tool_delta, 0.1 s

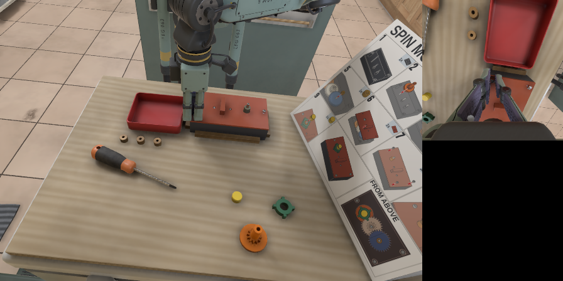R -13 436 440, 0 100 0, -9 0 100, 9. Base. Camera 516, 5 78 63, 100 -7 0

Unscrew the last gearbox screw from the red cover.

R500500501500500494513 B500500500
